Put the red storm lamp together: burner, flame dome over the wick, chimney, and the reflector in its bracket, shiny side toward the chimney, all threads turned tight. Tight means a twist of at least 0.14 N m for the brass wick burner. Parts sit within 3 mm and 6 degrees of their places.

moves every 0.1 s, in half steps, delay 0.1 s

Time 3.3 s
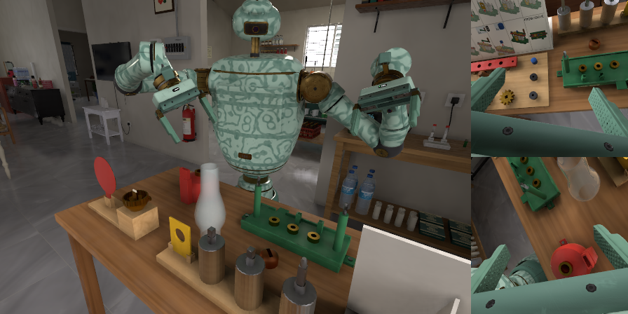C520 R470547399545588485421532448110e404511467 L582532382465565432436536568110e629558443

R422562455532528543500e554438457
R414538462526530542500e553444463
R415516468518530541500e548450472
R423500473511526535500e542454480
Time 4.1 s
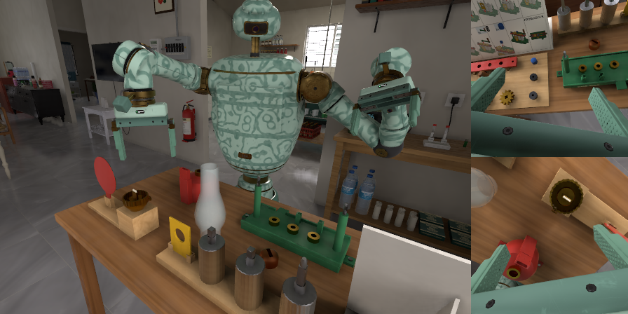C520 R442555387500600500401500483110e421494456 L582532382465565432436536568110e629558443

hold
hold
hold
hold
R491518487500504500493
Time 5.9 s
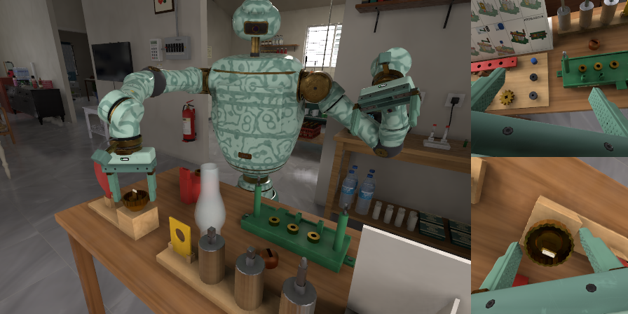C520 R436580377500600500400500494076e429512449 L582532382465565432436536568110e629558443

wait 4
R500498502500500500475
hold
R500498500
hold
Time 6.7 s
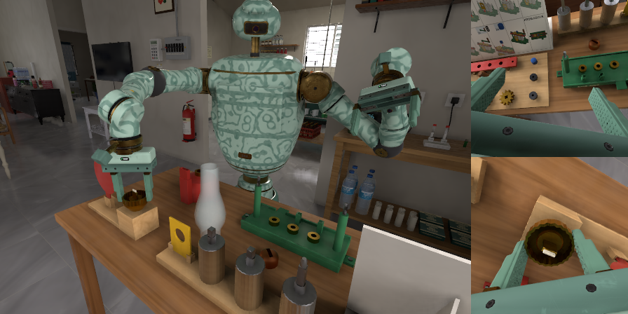C520 R436580378500600500400500494058e429512449 L582532382465565432436536568110e629559443

hold
hold
R500470502500500500490
R500440502
R500416502
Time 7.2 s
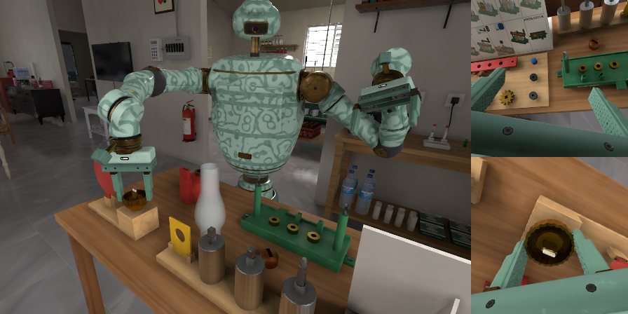C520 R436576377500600500400500494058e429508449 L582532381465565432436536568110e629558443

R502412504500496500500
R507412509500484500500
R514418519500468500500
R521436530500448500500
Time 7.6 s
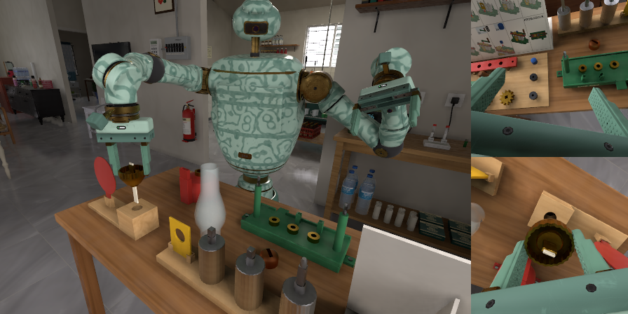C520 R437558379500600499401500486058e427497452 L582532381465565432436536568110e629559443

R528458542500430500500
R535470549500416500500
R539474553500408500500
R539478555502404500500
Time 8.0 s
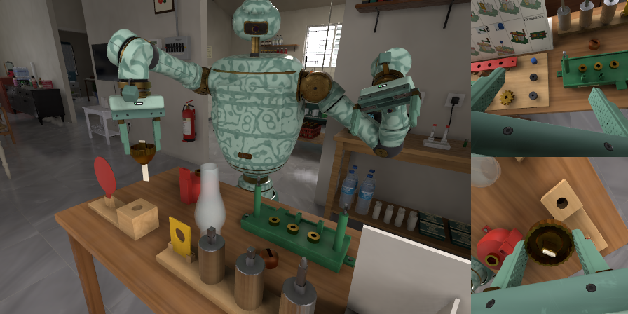C520 R443549387499600499422499437058e421489458 L582532381465565432436536568110e629559443

R539482557502404500500
R539488555500404498500
R539492555500402498500
R539496555500404500500
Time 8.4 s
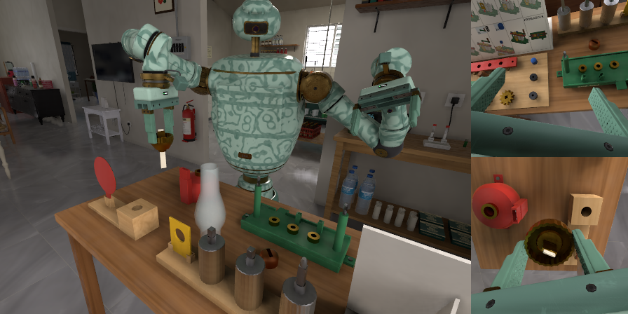C520 R451546399500600499482499402058e416485463 L582532382465565432436536568110e629559443

R539500555500404500500
R539504555500404500500
R539506555500404500500
R539508555500404500500
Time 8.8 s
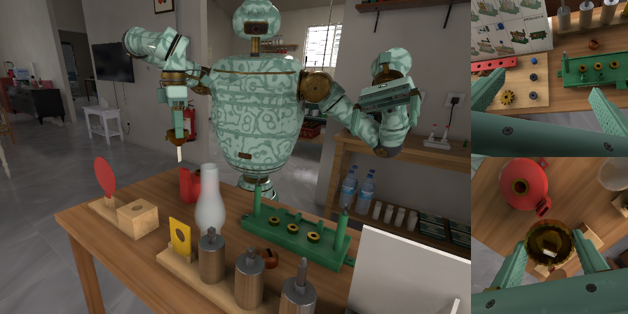C520 R460546410500600499551499414058e413482467 L582532382465565432436536568110e629559443

R537510553502406500500
R537510551502408500500
R534510547500416500500
R526508538500436500500
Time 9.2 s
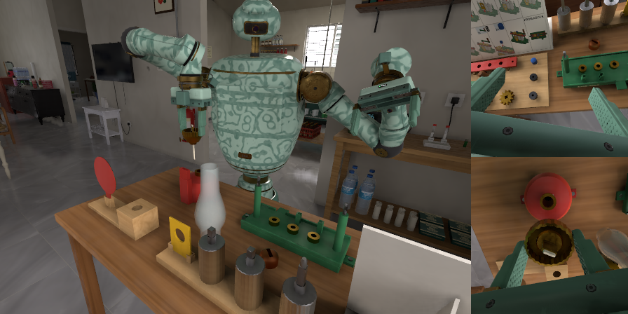C520 R468548421500600500594500467058e413482468 L582532382465565432436536568110e629558443

R516506525500458500500
R509502513500478500500
hold
hold
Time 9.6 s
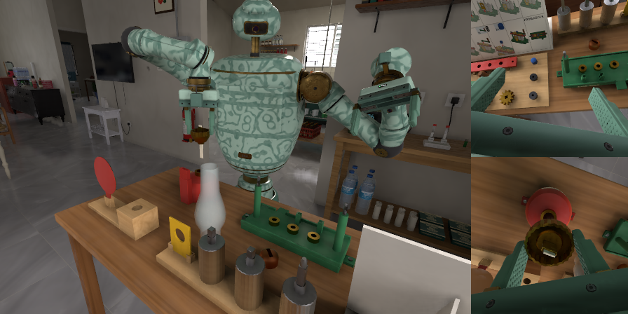C520 R471549425500600500600500494058e413481468 L582532382465565432436536568110e629558443

hold
R496524496
R493550491
R493572491
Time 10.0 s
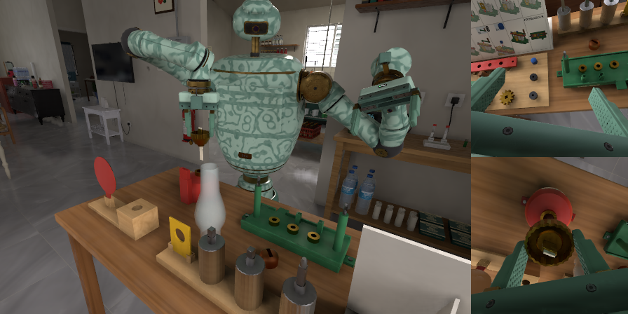C520 R470555425500600500600500494058e413484466 L582532382465565432436536568110e629558443

R498580496
R500570502
R500550502500500498500
R500526500
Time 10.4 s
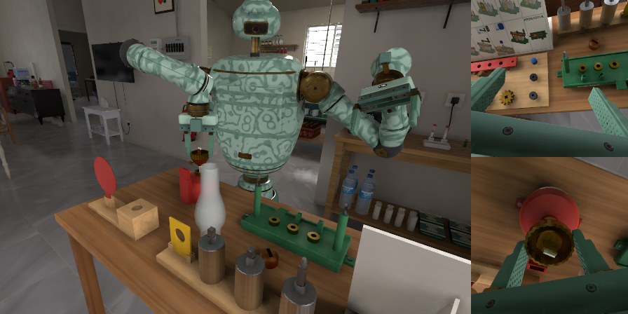C520 R470569424500600500600500494058e412493463 L582532382465565432436536568110e629558443

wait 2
R500498502
hold
R500504502
R500508500
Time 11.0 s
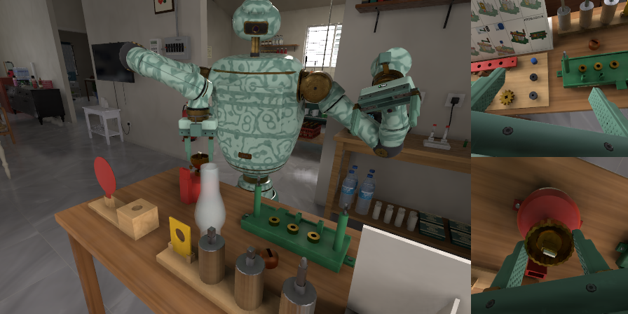C520 R470571424500600500600500494058e412494463 L582532382465565432436536568110e629558443

R500510500
R500510502
R500508502
hold
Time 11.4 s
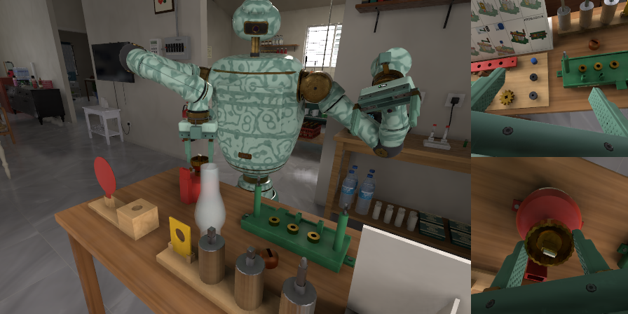C520 R470573424500600500600500494058e412495462 L582532382465565432436536568110e629558443

hold
R500500502500512500500
R500500502500528500500
R500500500500562500500
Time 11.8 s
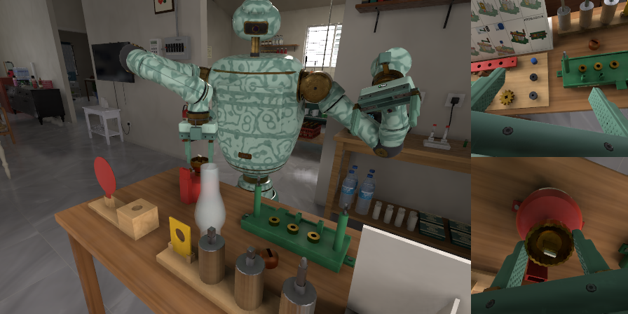C520 R470573424500600500599500487058e412495462 L582532382465565432436536568110e629559443

R500500500502594500500
R500500500502610500500
R500500500500612500500
R500500500500610500500
